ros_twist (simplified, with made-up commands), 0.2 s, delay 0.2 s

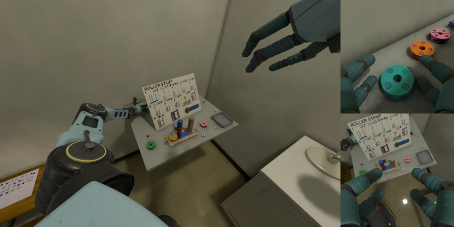R 447 75 532, 42 50 -76, 76 -65 0, 42, tips 19 -29 131, 19 29 131, -19 29 131, -19 -28 131. L 532 722 30, 81 43 -41, 47 -88 0, 64, tips 19 40 131, 19 -40 131, -19 -40 131, -19 40 131. Base. Head 40 41. Camera 117 57 606, 57 49 -66, 65 -76 0

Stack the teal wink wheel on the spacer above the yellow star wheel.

right_twist: {linear: {x: 0.000, y: 0.000, z: 0.000}, angular: {x: 0.00, y: 0.00, z: 0.00}}
right_gripper: {position: 0.042}
right_thumb: {thumb_x: 0.000, thumb_y: 0.000, thumb_z: 0.000}
right_index: {index_x: 0.000, index_y: 0.000, index_z: 0.000}
right_middle: {middle_x: 0.000, middle_y: 0.000, middle_z: 0.000}
right_ring: {ring_x: 0.000, ring_y: 0.000, ring_z: 0.000}
left_twist: {linear: {x: 0.000, y: 0.000, z: 0.000}, angular: {x: 0.00, y: 0.00, z: 0.00}}
left_gripper: {position: 0.040}
left_thumb: {thumb_x: 0.000, thumb_y: -0.025, thumb_z: 0.000}
left_index: {index_x: 0.000, index_y: 0.016, index_z: 0.000}
left_middle: {middle_x: 0.000, middle_y: 0.016, middle_z: 0.000}
left_ring: {ring_x: 0.000, ring_y: -0.016, ring_z: 0.000}
cmd_vel: {linear: {x: 0.000, y: 0.000}, angular: {z: 0.00}}
head: {pan: 0.00, tilt: 0.00}
